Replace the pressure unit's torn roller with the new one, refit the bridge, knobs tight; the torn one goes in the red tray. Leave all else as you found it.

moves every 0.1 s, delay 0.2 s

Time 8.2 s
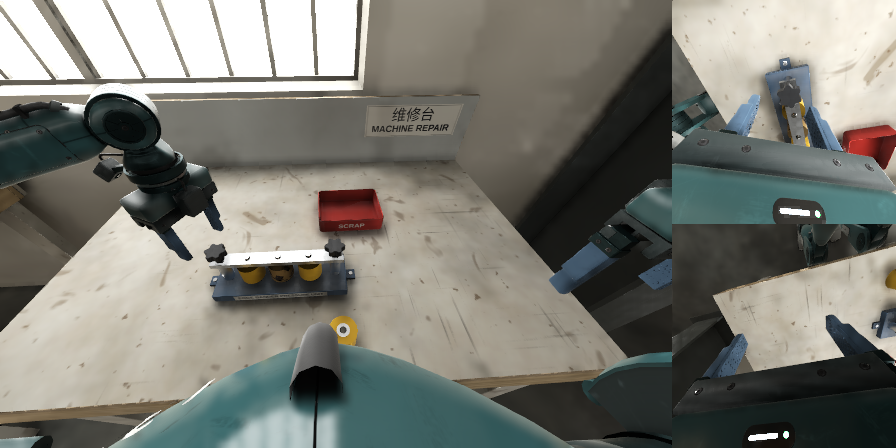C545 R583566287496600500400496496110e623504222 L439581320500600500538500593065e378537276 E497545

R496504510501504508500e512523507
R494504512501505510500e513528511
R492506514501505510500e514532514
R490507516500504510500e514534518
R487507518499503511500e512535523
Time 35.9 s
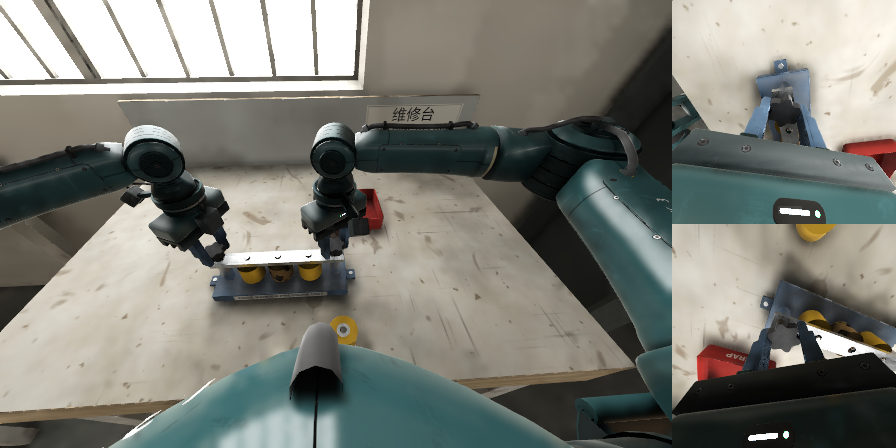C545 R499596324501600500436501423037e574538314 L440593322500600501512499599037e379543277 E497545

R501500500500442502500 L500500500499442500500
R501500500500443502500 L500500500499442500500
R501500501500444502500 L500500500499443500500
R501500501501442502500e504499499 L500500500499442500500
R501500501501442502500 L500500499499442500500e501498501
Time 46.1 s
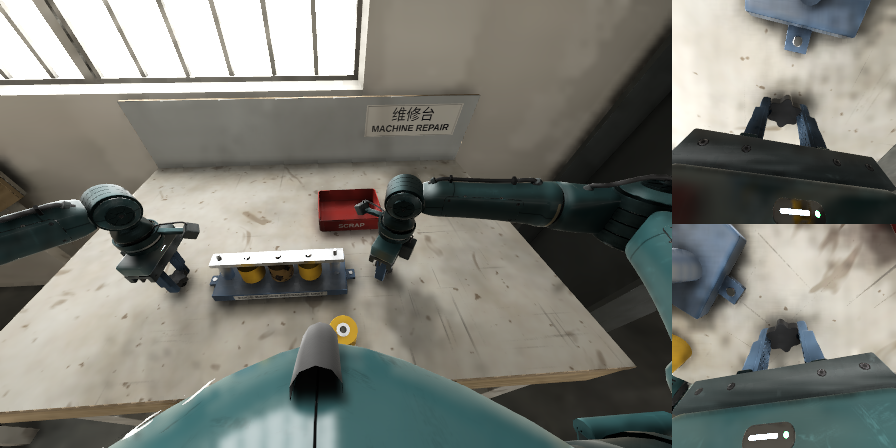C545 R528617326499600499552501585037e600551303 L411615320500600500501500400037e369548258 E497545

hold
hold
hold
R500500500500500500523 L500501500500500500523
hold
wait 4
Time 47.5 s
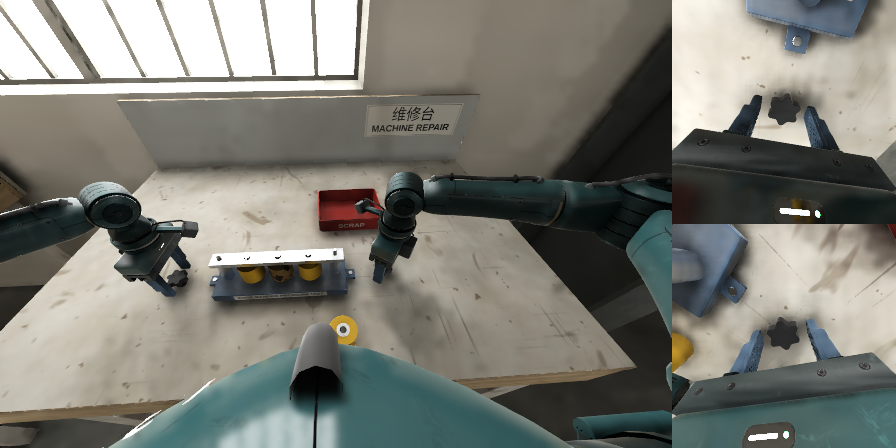C545 R528614326499600499553501585060e600549302 L411612320500600500501500400060e369547258 E497545

R500464500 L501457500
R503462501499503498510 L506456501500505500486
R508464503498507496500 L514464501500515500500
R511472505497508494500 L520475502500528500500
R512481506497506492500 L523486502500540500500e506494518
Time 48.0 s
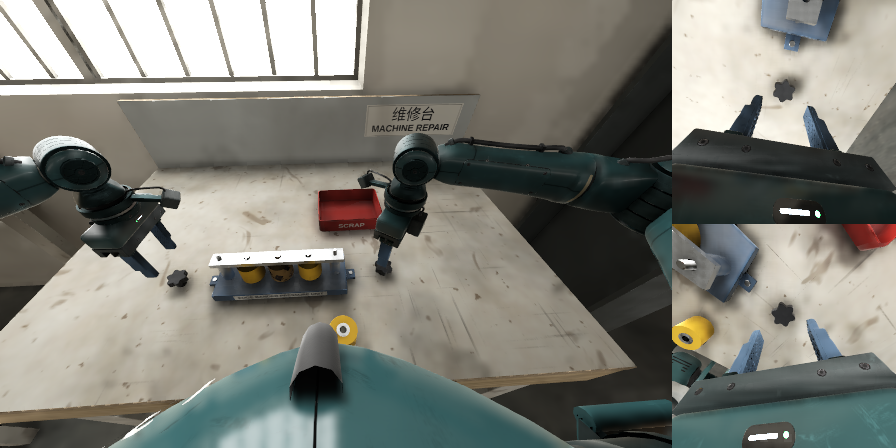C545 R529596326501600499556500583070e600541303 L413592320500600501495501400049e369542259 E497545

R510488504497503494500 L526494502500546500500e508495519
R505495502 L530498501500549500500e510499522
L531500501500549500500e511501522
L531500502500549500500e513500523
L532500502500549499500e514500524
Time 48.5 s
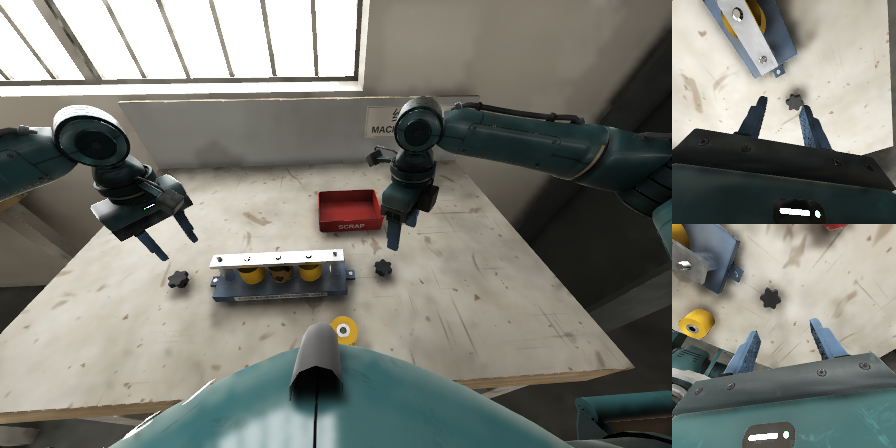C545 R534589329510599494562499578070e599538304 L428587321500600500424500435046e374542270 E497545

L532500502500549499500e515501523
L532500502500549500500e518499522
L532500502500550500500
L532500502500549499500
L532500502500549499500
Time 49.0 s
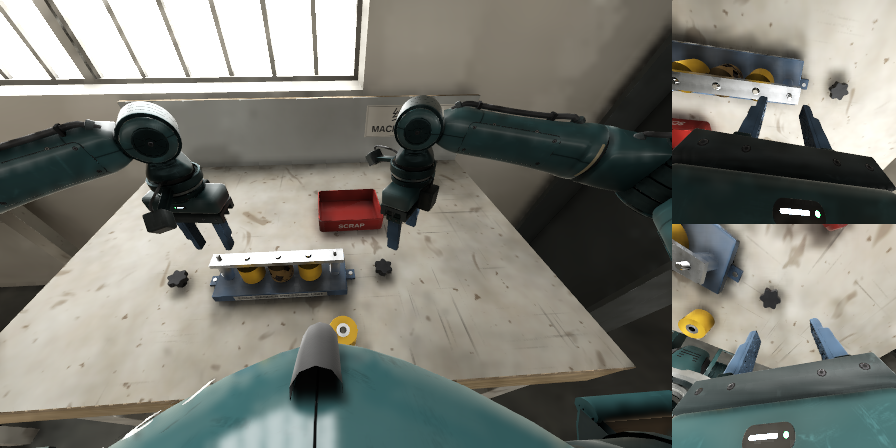C545 R534588328510599494562498579070e599538304 L445586322500600500403500523046e383541283 E497545

L532500503500549499500
L531500502500549500500e522499521
L528505502501546500500e520499517
L524512502501540499500
L518519501500529499500
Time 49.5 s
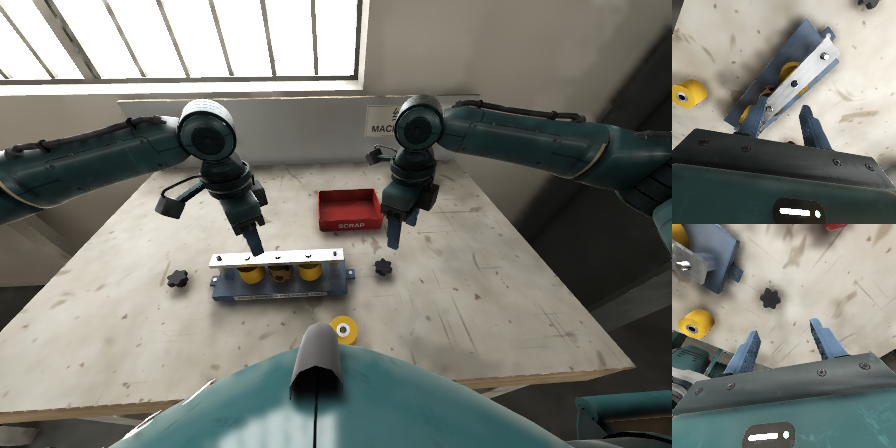C545 R534588329510599494562498579070e599538304 L463586323500600500461500592046e395542294 E497545

L509525500500513500500
L503524500
L501519499500500500500
L500511500
L500505500
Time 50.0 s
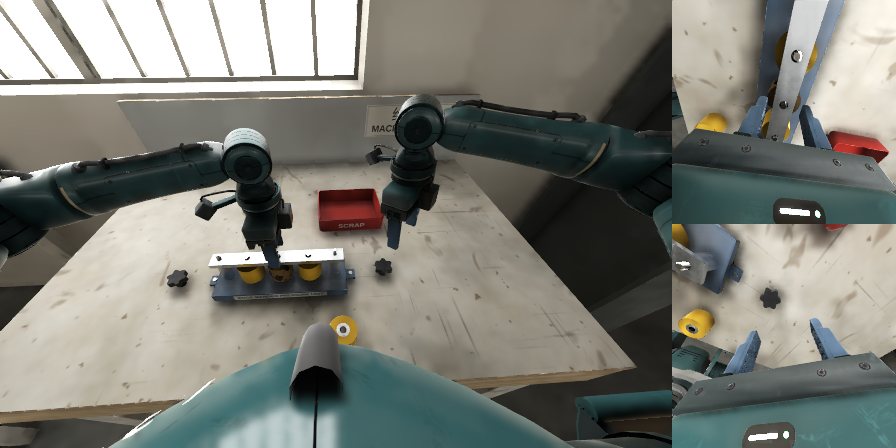C545 R534588329510599494562498579070e599538304 L470597323500600500495500600046e399547297 E497545

hold
hold
L500500500500500500494
L500500500500500500460
L500500500500500500460
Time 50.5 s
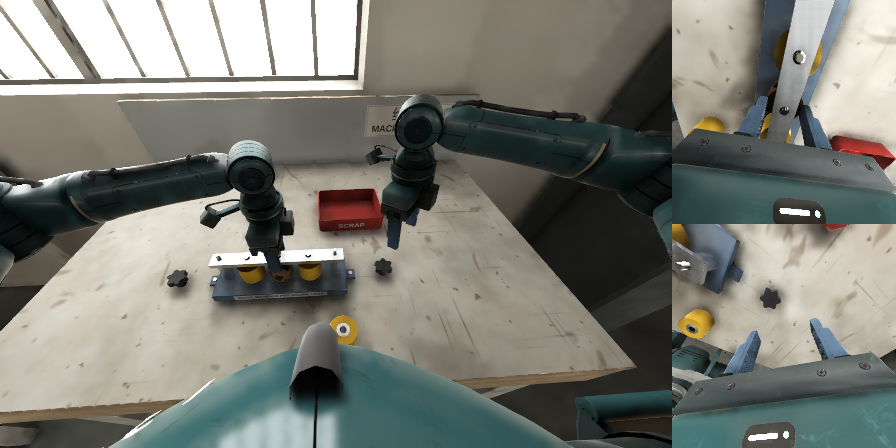C545 R534588329510599494562498579070e599538304 L470600323500600500495500600043e399548297 E497545

L500500500500500500465
hold
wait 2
L500492500
L500484500
L501480500
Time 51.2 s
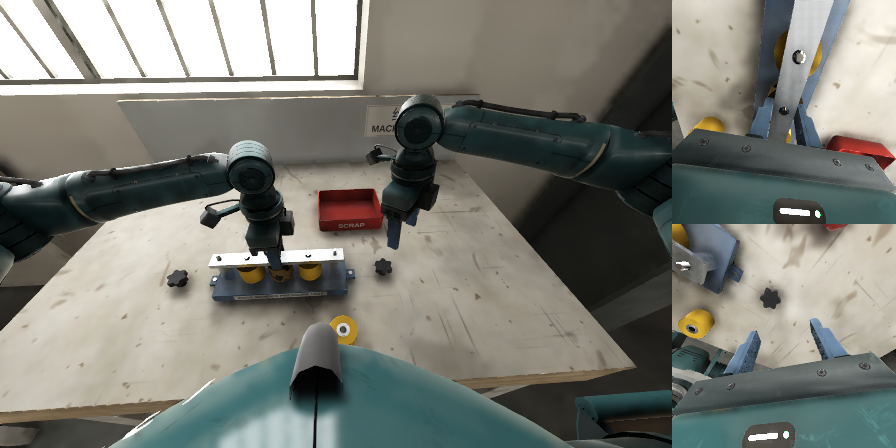C545 R534588329510599494562498579070e599538304 L470599323500600500495500600029e399548297 E497545

L501481500
L500481500
R497500499 L497482500
R484500498500499499500e486495508 L486483500
R468501497500497500500 L473486501e480491485
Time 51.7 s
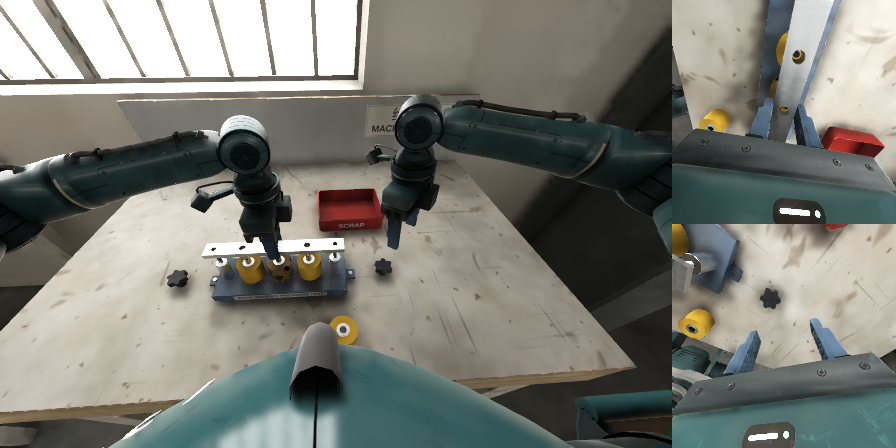C545 R534588328510599494562498579070e598538304 L470589323500600500495500600029e399543297 E497545

R456501496500496500500 L461492501e472495478
R451501495499496500500 L453497501e469499472
R449501495499495500500 L450500500e469501469
R449500495499495501500 L450500500e471502468
R449500494500495501500 L450499501e475500467
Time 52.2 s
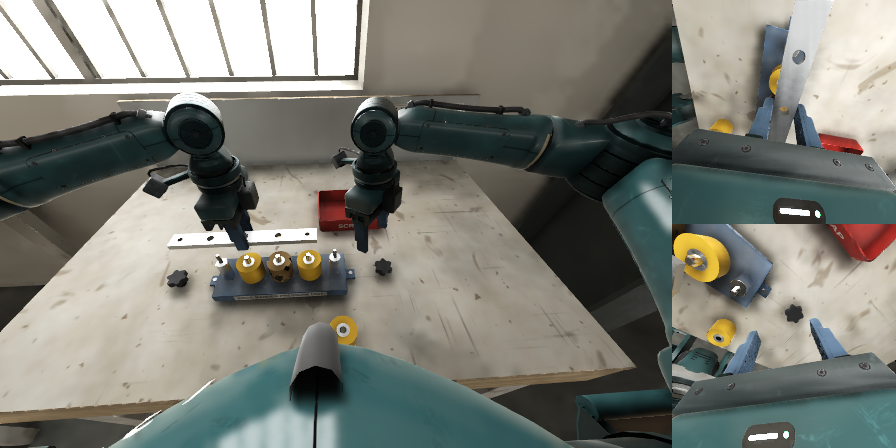C545 R513588327511599494557499582070e578536313 L451584324500600500495500600029e384541284 E497545

R448501494500495501500 L450499501e477499467
R449501495499496501500 L451499501500500500500
R451502495499496501500 L451499501
R454509495500495501500 L451499501
R459518496500496501500 L454499501
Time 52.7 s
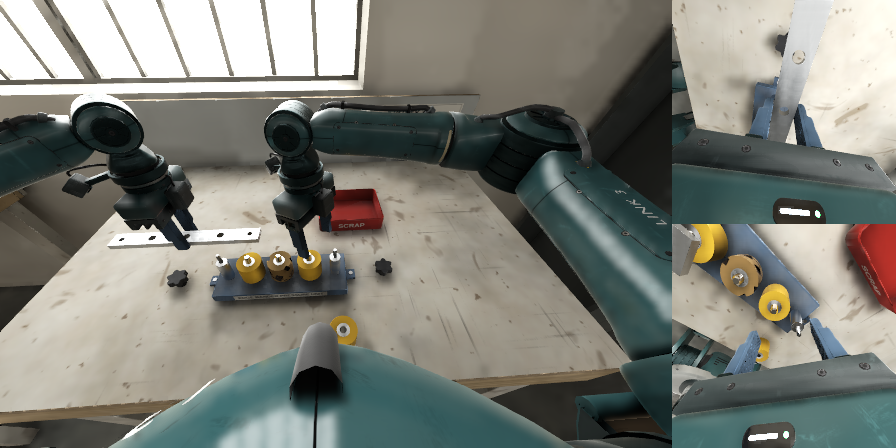C545 R485589324511599494549500587070e551537316 L423584324501600500495500600029e372542266 E497545

R474529498 L462499501
R491535499 L473499501
R499530500 L487499500
R501522500e500508500
R501517500
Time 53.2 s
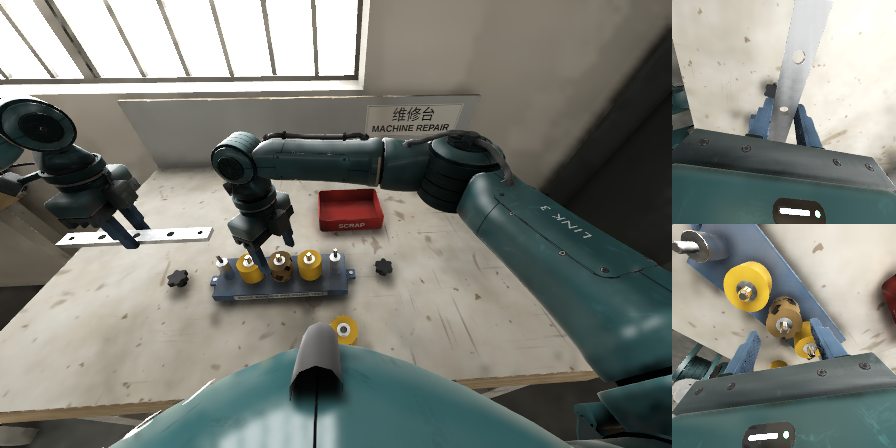C545 R470602322510599494545501589070e539545314 L402584325500600500495500600029e369542258 E497545

R500514500500500500500
R500509500
hold
hold
hold
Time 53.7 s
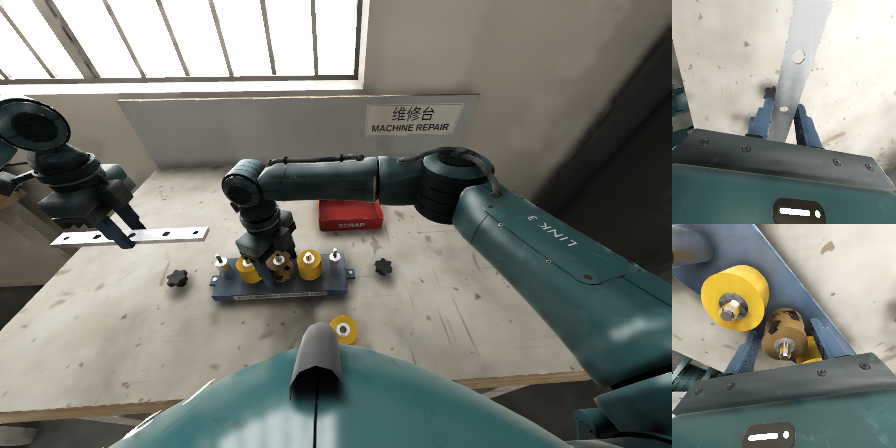C545 R470610322510599494545501589070e539547314 L402584325500600500495500600029e369542258 E497545

R501498501500500500494
R501498502500500500460
R500498501500500500460
R500499500500500500460
R500500500500500500490
R500500500500500500490
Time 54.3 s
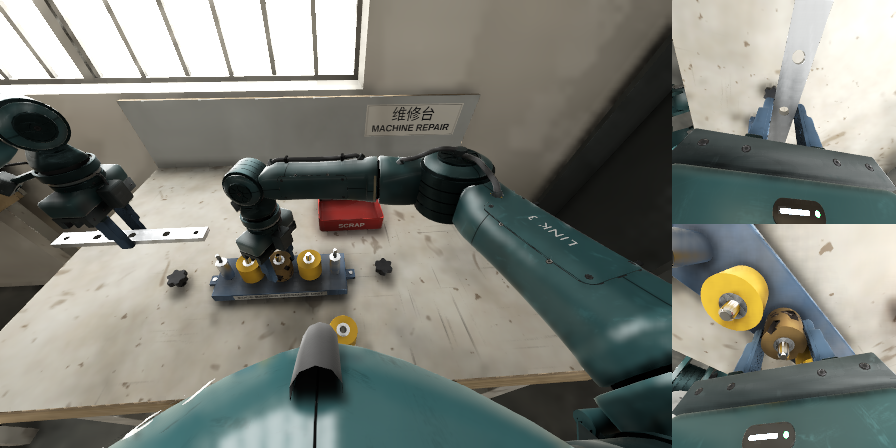C545 R470609323510599494545500589051e539547314 L402584325500600500495500600029e369542258 E497545

R500500500500500500490
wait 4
R500490501
R500480501
R500473501 L500499500
R500472501
R500472500
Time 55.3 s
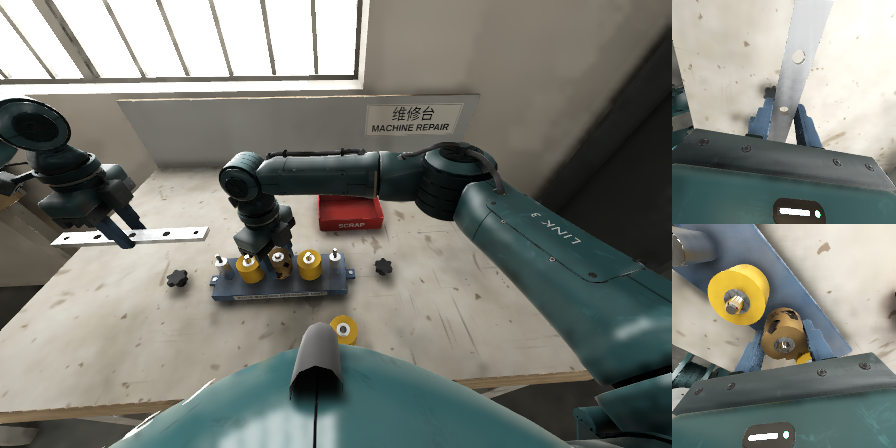C545 R470604323511599494545500589051e539544314 L402584325500600500495500600029e369542258 E497545

R501471501
R506468507500503500500e506481500
R512467514500508500500e510481501 Le499498499
R520480525500515501500e516489503 L500499500
R528495535501521501500
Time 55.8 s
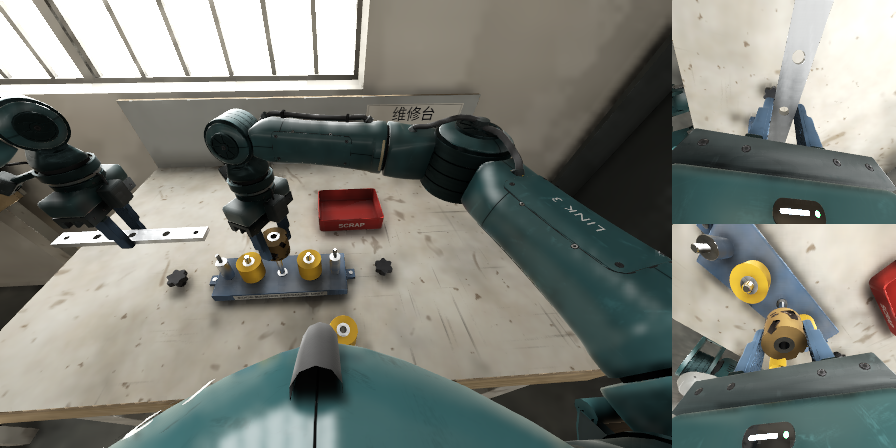C545 R472587325510599494548500588051e541535315 L402584325500600500495500600029e369541258 E497545

R532503539500523500500
R531503539500522500500
R531503539500523500500
R531503539500523500500
R531504539500523499500
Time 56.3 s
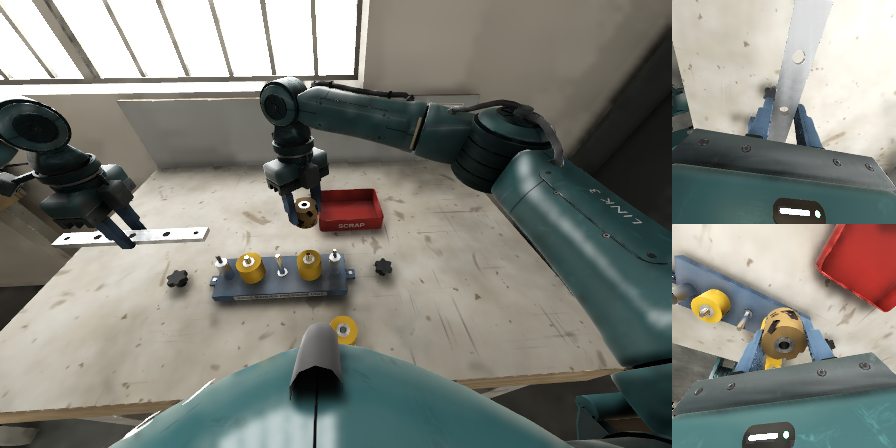C545 R487586344506599491578501562051e553536316 L402584325500600500495500600029e369542258 E497545

R530504538500522499500
R530504538499522500500e500499499
R530506537499522500500
R524517530500518499500
R517530521500513499500
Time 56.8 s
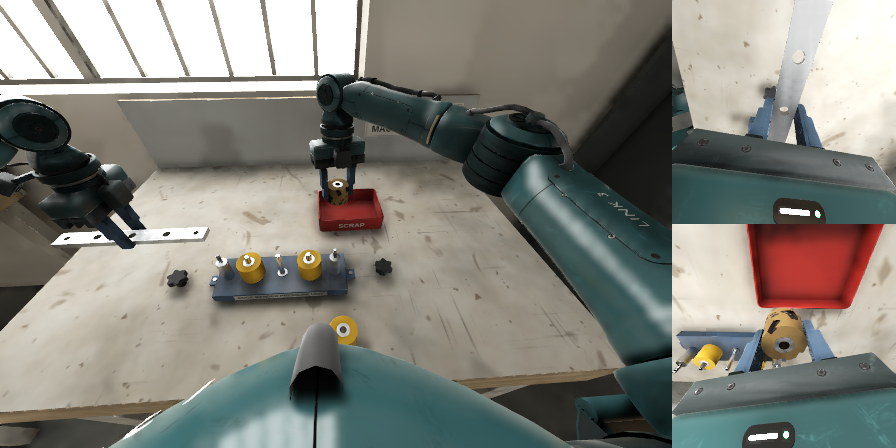C545 R505588366502599488598501522051e554537316 L402584325500600500495500600029e369542258 E497545

R509532512500507499500
R502526504
R499514500
hold
hold
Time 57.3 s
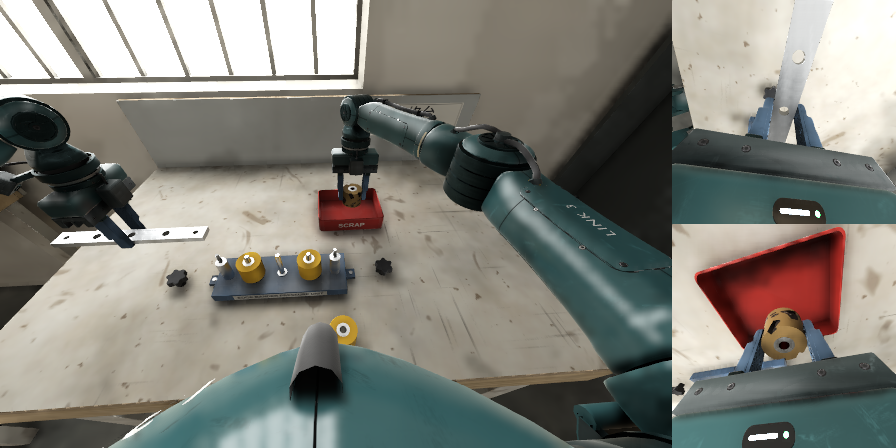C545 R511601374501599488600500506051e550544316 L402584325500600500495500600029e369542258 E497545

hold
R500513500
R500526500
R500527499
R500521500
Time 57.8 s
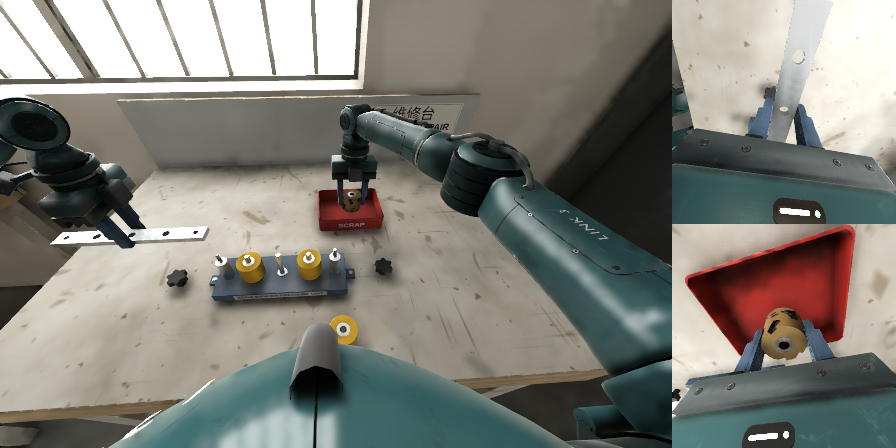C545 R511607374501599488600500506051e549547316 L402584325500600500495500600029e369542258 E497545

R500515500
R500510500
hold
R500506499
hold
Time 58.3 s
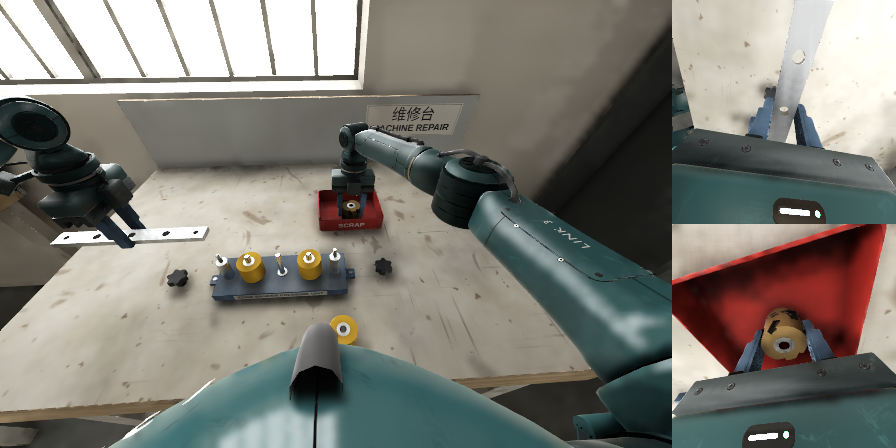C544 R511614374501599489600499506051e547551316 L402584325500600500495500600029e369542258 E497545

hold
R500500501500500500500
hold
hold
hold
R500499500
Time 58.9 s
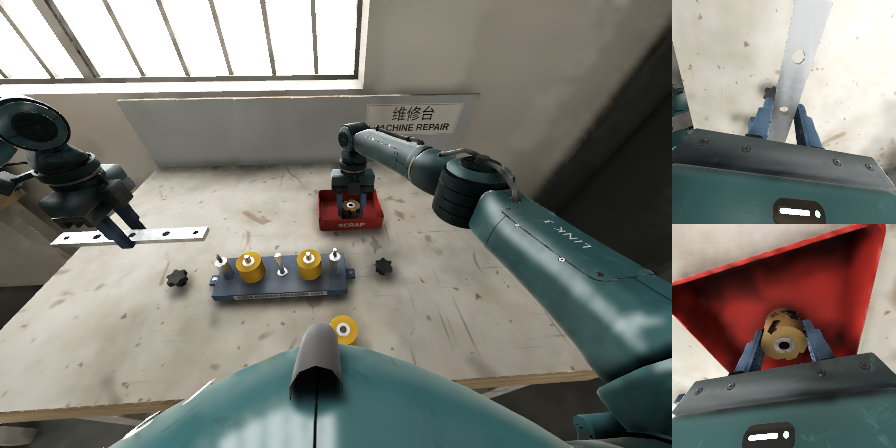C545 R511613374501599489600499506051e548551315 L402584325500600500495500600029e369542258 E497545

hold
hold
hold
R500499500500500500517
R500500500
hold
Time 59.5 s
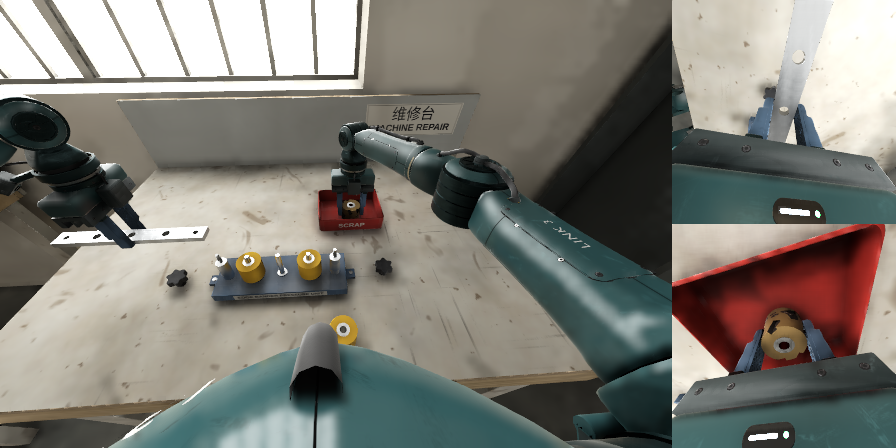C545 R511613374501599489600499506052e547551315 L402584325500600500495500600029e369542258 E497545

hold
hold
R500498499499500501500
R500493498
R501485498
